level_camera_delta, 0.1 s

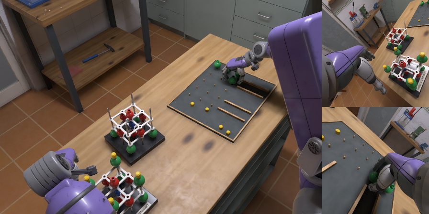R 286 940 1042, 1 100 0, -85 1 52, 46, tips 15 16 124, 24 77 125, 7 77 125, -10 40 66. L -271 701 410, 0 100 0, 30 0 -95, 96, tips 15 12 123, 21 -106 124, 4 -106 125, -13 -107 122. Base. Camera 978, -4 73 68, 100 6 0

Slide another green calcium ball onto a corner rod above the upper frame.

R500500500500500500493t500506500i500495500m500495500r500500499 L500500500
